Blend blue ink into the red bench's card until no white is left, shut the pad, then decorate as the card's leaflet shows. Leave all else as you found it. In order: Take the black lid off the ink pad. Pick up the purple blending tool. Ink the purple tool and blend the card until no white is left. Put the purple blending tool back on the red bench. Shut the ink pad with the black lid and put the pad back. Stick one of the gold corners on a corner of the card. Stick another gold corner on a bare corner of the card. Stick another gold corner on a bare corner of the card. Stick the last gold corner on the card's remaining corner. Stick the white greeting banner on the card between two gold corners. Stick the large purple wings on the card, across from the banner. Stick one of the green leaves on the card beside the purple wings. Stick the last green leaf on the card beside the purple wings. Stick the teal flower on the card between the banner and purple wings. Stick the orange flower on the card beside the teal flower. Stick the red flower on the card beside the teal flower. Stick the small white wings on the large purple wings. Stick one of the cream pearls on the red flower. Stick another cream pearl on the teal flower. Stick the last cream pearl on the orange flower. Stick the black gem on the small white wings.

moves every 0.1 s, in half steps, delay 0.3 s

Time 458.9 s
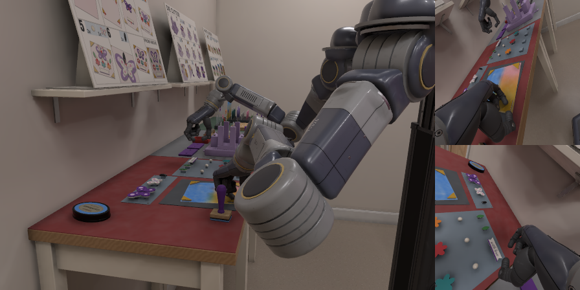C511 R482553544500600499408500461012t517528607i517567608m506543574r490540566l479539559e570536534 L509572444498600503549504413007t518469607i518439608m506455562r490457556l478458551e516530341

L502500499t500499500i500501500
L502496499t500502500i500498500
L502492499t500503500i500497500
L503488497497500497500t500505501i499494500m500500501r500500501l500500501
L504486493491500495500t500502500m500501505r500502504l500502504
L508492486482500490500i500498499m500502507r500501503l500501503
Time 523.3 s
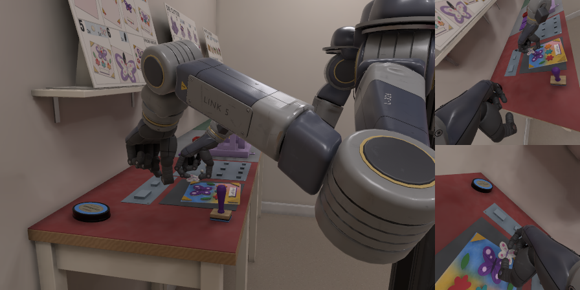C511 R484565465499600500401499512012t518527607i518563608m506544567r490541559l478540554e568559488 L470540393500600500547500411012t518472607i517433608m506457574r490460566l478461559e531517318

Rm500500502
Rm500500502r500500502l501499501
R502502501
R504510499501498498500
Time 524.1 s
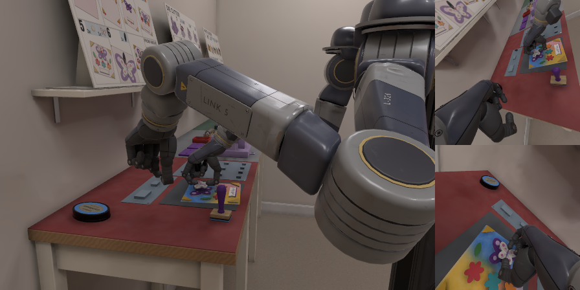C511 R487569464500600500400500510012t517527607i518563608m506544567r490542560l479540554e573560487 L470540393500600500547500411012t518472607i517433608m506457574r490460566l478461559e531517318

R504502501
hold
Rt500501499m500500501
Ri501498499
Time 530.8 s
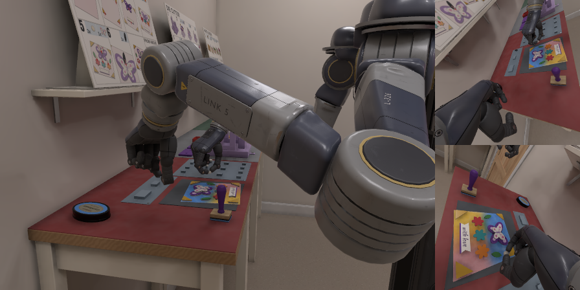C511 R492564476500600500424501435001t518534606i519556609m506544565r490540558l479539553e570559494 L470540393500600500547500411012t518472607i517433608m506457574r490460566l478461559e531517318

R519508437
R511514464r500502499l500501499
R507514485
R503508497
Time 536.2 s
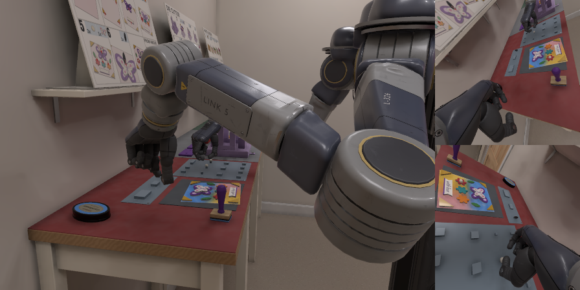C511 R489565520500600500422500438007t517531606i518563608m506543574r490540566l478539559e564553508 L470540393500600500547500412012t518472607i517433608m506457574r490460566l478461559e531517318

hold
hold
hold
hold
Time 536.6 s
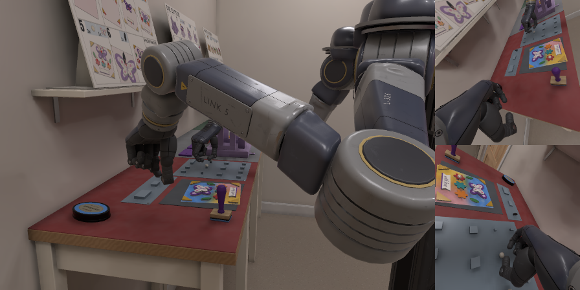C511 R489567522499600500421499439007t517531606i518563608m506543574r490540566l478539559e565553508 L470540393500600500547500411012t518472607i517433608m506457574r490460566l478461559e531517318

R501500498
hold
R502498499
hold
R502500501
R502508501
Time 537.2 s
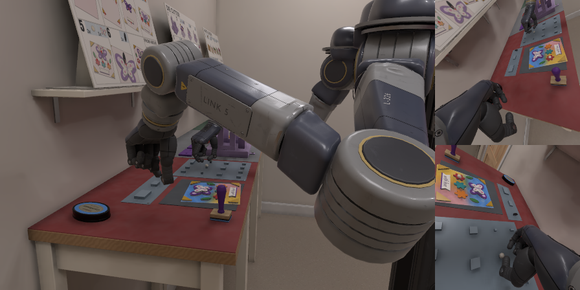C511 R489567522499600500421499438007t517531606i518563608m506543574r490540566l478539559e565553508 L470540393500600500547500411012t518472607i517433608m506457574r490460566l478461559e531517318

R504516499
R504518499
R502516501
R502508501
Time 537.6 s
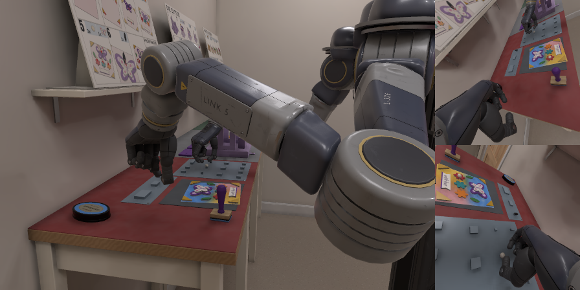C511 R489568522499600500421499438007t517531606i518563608m506543574r490540566l478539559e565553507 L470540393500600500547500411012t518472607i517433608m506457574r490460566l478461559e531517318

R502502501501500498500
hold
hold
Rt500504500i500496500
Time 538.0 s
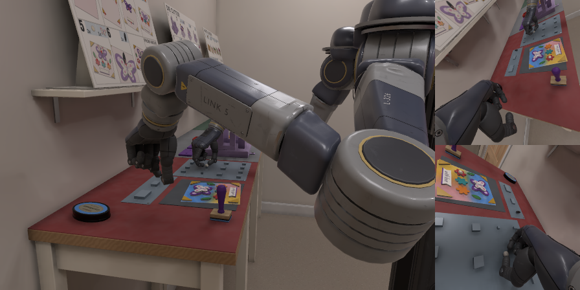C511 R489571522500600500421500439007t517531606i518563608m506543574r490540566l478539559e566554506 L470540393500600500547500411012t518472607i517433608m506457574r490460566l478461559e531517318

Rt500505500i500495500
Ri500495500
Rt501498500i501495500
Ri501495500
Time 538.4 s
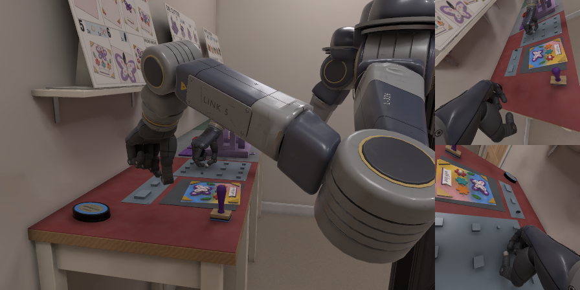C511 R489571522500600500421500438004t517533606i518561608m506543574r490540566l478539559e566554506 L470540393500600500547500411012t518472607i517433608m506457574r490460566l478461559e531517318

Rt500497500i501495500
Rt500501499i500499499
Rt500504498i500497497m500500499r500500499l501500499
Rt500505498i500496497m500500497r500500497l501501497
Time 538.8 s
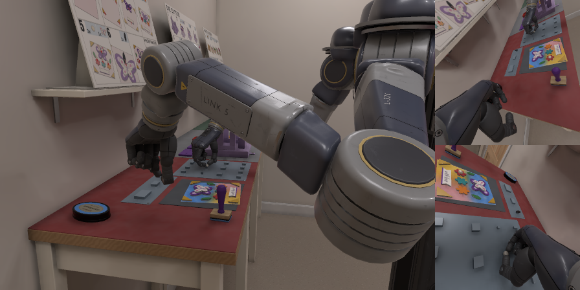C511 R489571522500600500421500438002t518532607i519556609m506543574r490540566l478539559e566554507 L470540393500600500547500411012t518472607i517433608m506457574r490460566l478461559e531517318

hold
R502498499t500504498i501494497m500500497r500500497l501500497
R502486499m500500497r500500497l500500498
R504472495m500500497l500500498
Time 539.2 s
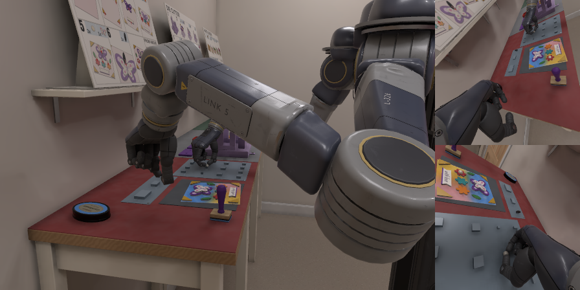C511 R489571522500600500421500439001t518534606i519556608m507543572r490540564l479540557e566554507 L470540393500600500547500412012t518472607i517433608m506457574r490460566l478461559e531517318

R507464469m500500497r500500497l500500498
R512466435499498502500
R517480405500494500500i501495497m500500497r500501497l500501498
R522494387500494500500
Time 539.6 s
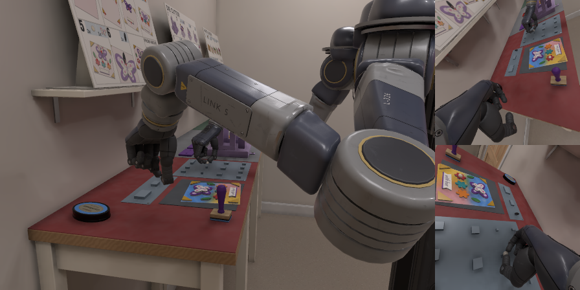C511 R490567520500600500421500439001t518534607i519556608m507543568r490540560l479540555e565554507 L470540393500600500547500411012t518472607i517433608m506457574r490460566l478461559e531517318

R524500380498494499500
R522500379498494499500m500501498r500501499l500501499
R522502381500494500500
R523502384500494500500
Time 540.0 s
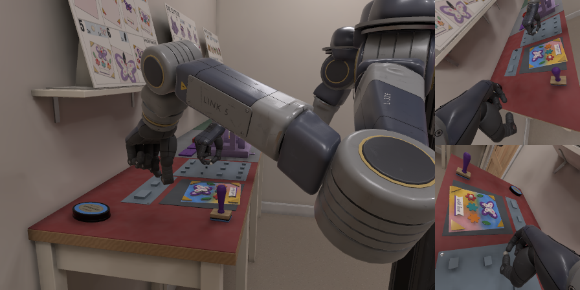C511 R493563499500600500423500436001t518534607i519556608m507543565r490541557l478541552e568557500 L470540393500600500547500411012t518472607i517433608m506457574r490460566l478461559e531517318

R522502394498494499500m500501499r499501499
R517504409
R512512441499496502500
R509516471
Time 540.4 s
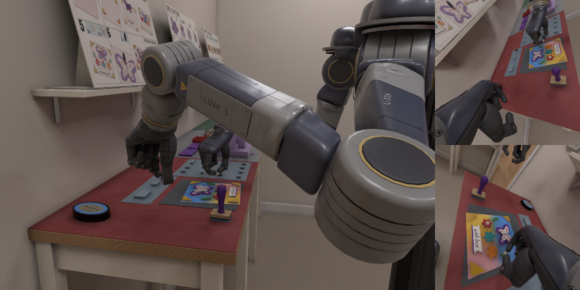C511 R498564473500600500426500432001t518534607i519556608m507545563r490542557l478541551e574560492 L470540393500600500547500411012t518472607i517433608m506457574r490460566l478461559e531517318

R505512491
R502504499498500499500
hold
hold
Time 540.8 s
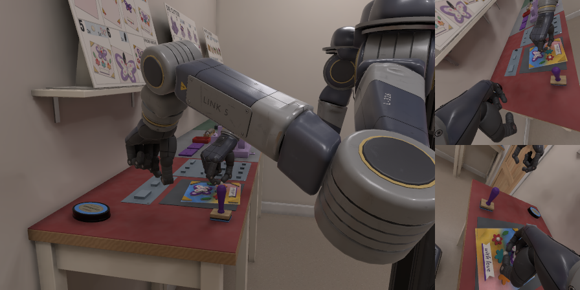C511 R500566462500600500428500431002t518534607i519556608m507545562r490542556l478542551e577561488 L470540393500600500547500411012t518472607i517433608m506457574r490460566l478461559e531517318

hold
hold
R501498502
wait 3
R501510502
R501518502
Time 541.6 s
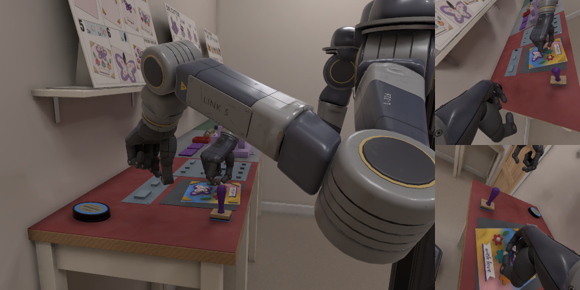C511 R500567462500600500428500431002t518534607i519556608m507545562r490542556l478542551e577561488 L470540393500600500547500411012t518472607i517433608m506457574r490460566l478461559e531517318

R502522501
R502520501502500501500
R502514501
R502504501
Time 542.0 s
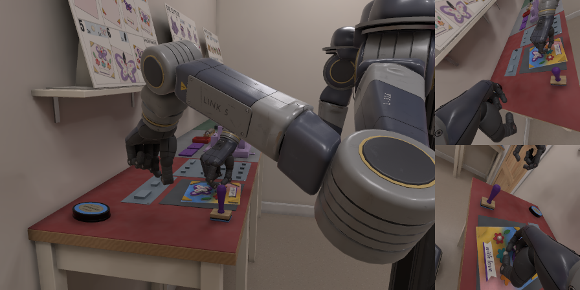C511 R500569462500600500428500431002t518534607i519556608m507545562r490542556l478542551e579561487 L470540393500600500547500411012t518472607i517433608m506457574r490460566l478461559e531517318

hold
hold
R502500501t500502499i501497499
R502498501t499500500i500499500
R502494501t500498500i500502500
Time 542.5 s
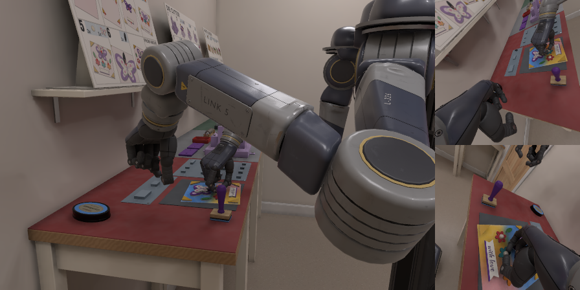C511 R500571462500600500428500431002t518534607i519556608m507545562r490542556l478542551e580562487 L470540393500600500547500411012t518472607i517433608m506457574r490460566l478461559e531517318

R502488501t500496501i499503500
R505484504502500499500t500495501i499507500m500499502r500499501l500499501
R510484507506502494500t500499500m500499505r500497503l500499504
R515490511510500488500t500501499m500499506r500499506l500499503
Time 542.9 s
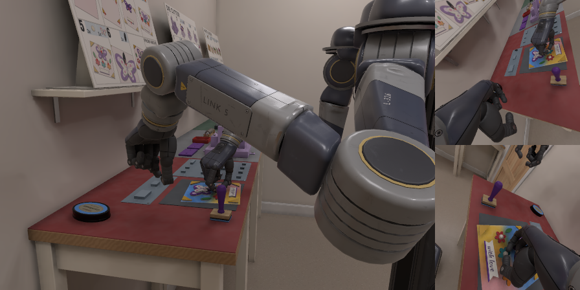C511 R500571462500600500428500431003t517532607i519557608m507545562r490542556l478542551e580562487 L470540393500600500547500411012t518472607i517433608m506457574r490460566l478461559e531517318

R517498513513500485500m500500506r500500505l501498503e476494518
R513504512510500488500m500500506r500499503l501498503
R508506509506500495500m500500505r500500502l501499503
R506508502m499500502r500500502
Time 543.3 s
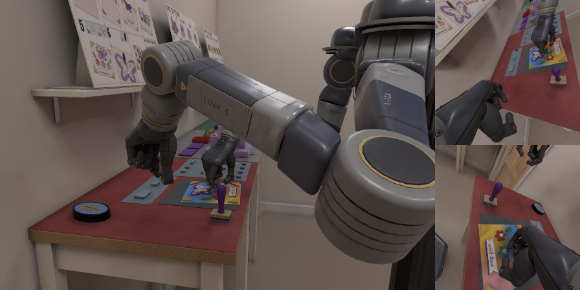C511 R502568464506600506428508431008t517530607i518563608m507544568r490540561l478540555e576561488 L470540393500600500547500412012t518472607i517433608m506457574r490460566l478461559e531517318

R502508501m499500502r500500502l501500502
Rm500500501r500500502
hold
Rl500501501
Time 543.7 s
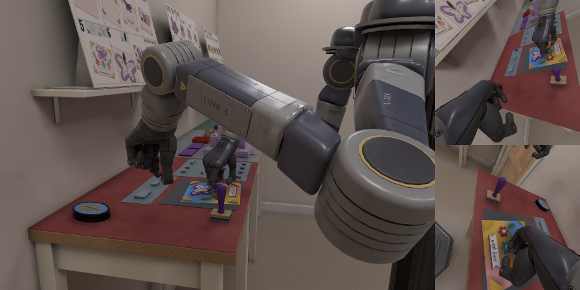C511 R503569465509599510428514432007t517531606i518562608m506544573r490540564l479539558e575561490 L470540393500600500547500411012t518472607i517433608m506457574r490460566l478461559e531517318

hold
R504500501i500502501
R503488503
R501476509
R497468537498502501500
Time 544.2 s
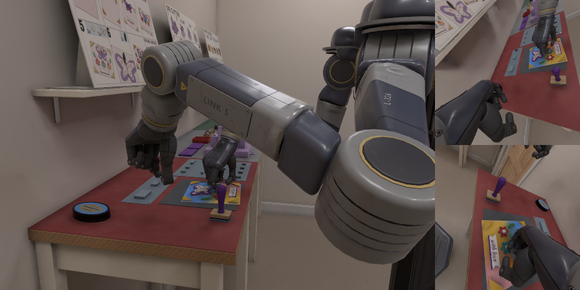C511 R503570465509599510428513432007t517531606i518562607m506544574r490540566l479539560e575561490 L470540393500600500547500411012t518472607i517433608m506457574r490460566l478461559e531517318

R494470569i500499500
R489482597497504503500
R486494615496504505500
R485498623494504505500
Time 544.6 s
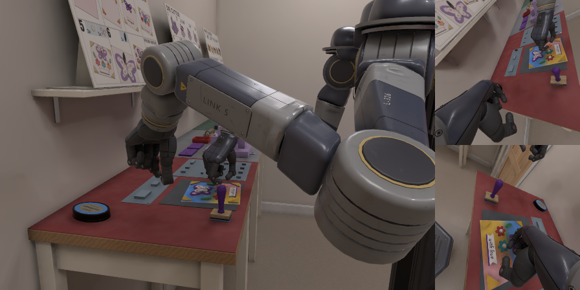C511 R503565468509599509428513432008t517531606i518564608m506544574r490540566l479539560e573560491 L470540393500600500547500411012t518472607i517433608m506457574r490460566l478461559e531517318

R487498624494504505500
R488500622496506505500
R486500621498506506500
R486500621498504506500
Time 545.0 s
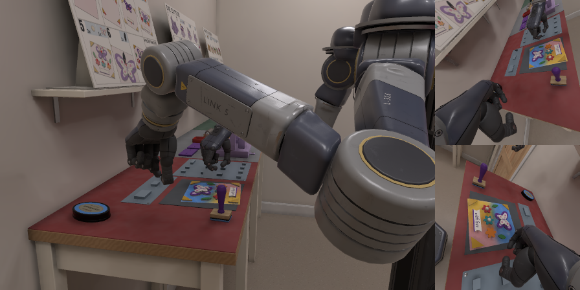C511 R499563492507600506425509434008t517531606i518563608m506544574r490540566l479539560e570558497 L470540393500600500547500411012t518472607i517433608m506457574r490460566l478461559e531517318

R487500619496504505500
R488502609496506505500
R491504591
R495510559499502502500
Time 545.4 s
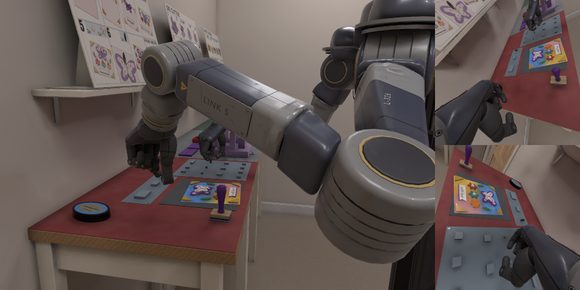C511 R496563518503600502423504436008t517531606i518563608m506544574r490540566l479539560e567554506 L470540393500600500547500412012t518472607i517433608m506457574r490460566l478461559e531517318

R497516530
R499512510
R501502502
hold
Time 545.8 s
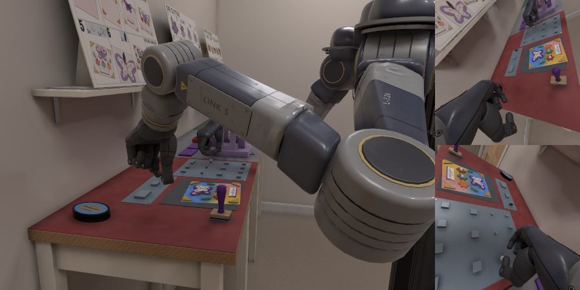C511 R493565538501600500421500439008t517531606i518563608m506544574r490540566l479539560e563549515 L470540393500600500547500412012t518472607i517433608m506457574r490460566l478461559e531517318

hold
hold
hold
R501500496
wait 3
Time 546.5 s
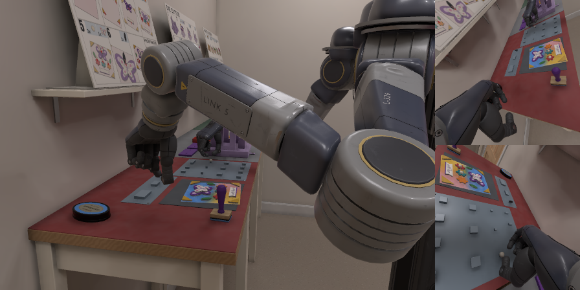C511 R493566539500600500421500439008t517531606i518563608m506544574r490540566l479539560e563549515 L470540393500600500547500411012t518472607i517433608m506457574r490460566l478461559e531517318

R502506501499500502500
R502516501
R502520499
R502518499
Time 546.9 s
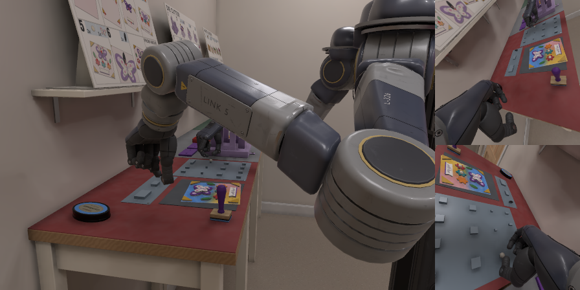C511 R493566539500600500421500439008t517531606i518563608m506544574r490540566l479539560e563549515 L470540393500600500547500411012t518472607i517433608m506457574r490460566l478461559e531517318

R501512498
hold
hold
R502498501
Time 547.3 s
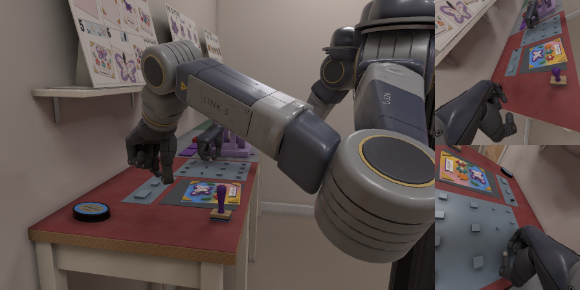C511 R493570539500600500421500439008t517531606i518563608m506544574r490540566l479539560e565550513 L470540393500600500547500411012t518472607i517433608m506457574r490460566l478461559e531517318

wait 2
Rt500505500i500495500
hold
Ri500495500
Rt500498500i501495500
Ri501495500
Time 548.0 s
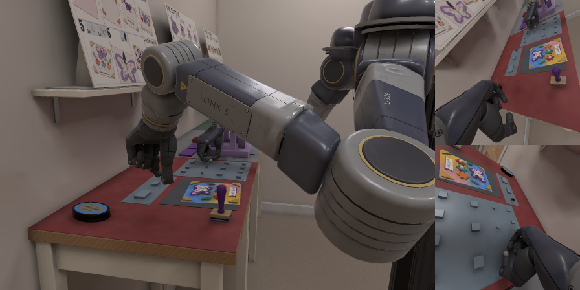C511 R493571539500600500421500439006t517532606i518562608m506544574r490540566l479539560e565550513 L470540393500600500547500411012t518472607i517433608m506457574r490460566l478461559e531517318

Ri501495500
Rt500502499i500498499
Rt500505498i500497497m500500497r500501498l500500498
R504490501t501505498r500500497
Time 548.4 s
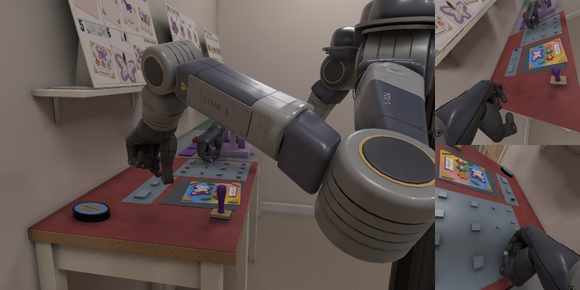C511 R493571539500600500421500439002t517532607i519555609m506544574r490540566l479539560e565550513 L470540393500600500547500411012t518472607i517433608m506457574r490460566l478461559e531517318

R502476499t501505498i501494497m500500497r500500497l501500497
R505466476t500504498i501494497m500500497r500500497
R508466440500498500500t500502499i501496498m500500497r500500497l501501498e509512484
R512476405500496500500m500500497l500500498
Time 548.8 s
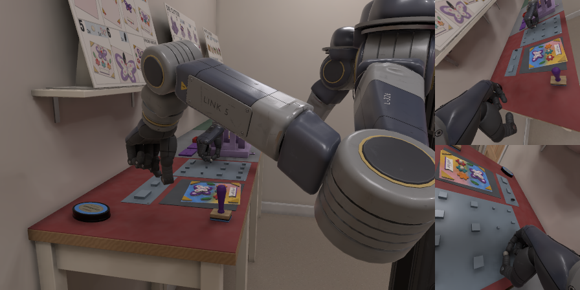C511 R493570539500600500421500439001t517533607i519555608m507544572r490540564l478539558e564550514 L470540393500600500547500412012t518472607i517433608m506457574r490460566l478461559e531517318

R515488381500494500500r500501498l500501498
R516498371500494500500r500501499
R517502369498494499500
R516502371498494499500t500503498i501495498r500501500
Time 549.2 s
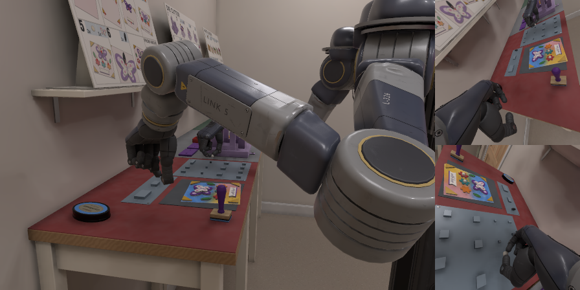C511 R494564527500600500422500438001t518533607i519555609m507544568r490540561l479540555e566553510 L470540393500600500547500411012t518472607i517433608m506457574r490460566l478461559e531517318

R516500371t500504497i501495497m500500499r500501499l500500499
R517502377500494500500m500500498r500501498
R515502388l500500498
R512508414498496501500t500503498
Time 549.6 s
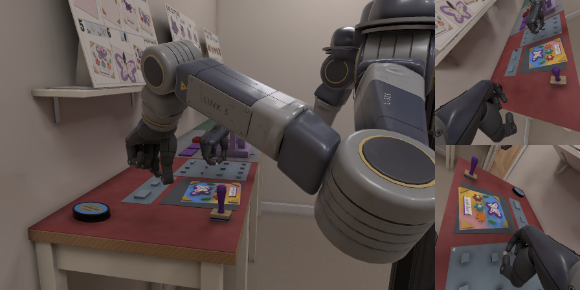C511 R498564499500600500425500434001t518533607i519555609m507544567r490541560l479541554e572559498 L470540393500600500547500411012t518472607i517433608m506457574r490460566l478461559e531517318

R509516450t499502499i500496498l501500500
R505516478m500500501r500500501l501500502
Rm500500502r500500502
hold
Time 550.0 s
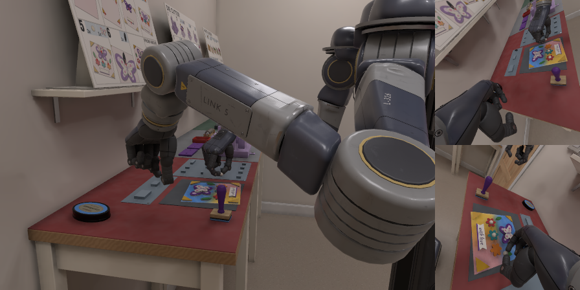C511 R500565475500600500427500432001t518534607i519555609m507544565r490542558l478541552e577561490 L470540393500600500547500411012t518472607i517433608m506457574r490460566l478461559e531517318

hold
hold
hold
R503500503
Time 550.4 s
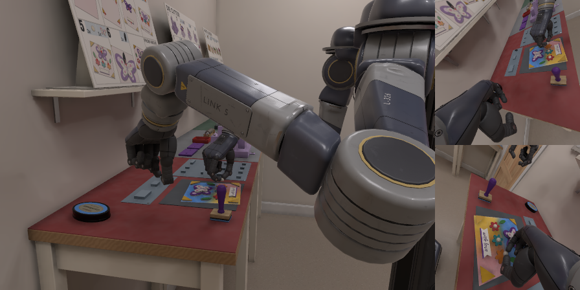C511 R501567472499600500427499432001t517534607i519555609m507544567r490542560l479541554e579561489 L470540393500600500547500411012t518472607i517433608m506457574r490460566l478461559e531517318

hold
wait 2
R502508501
R502516501501498498500
R502520501
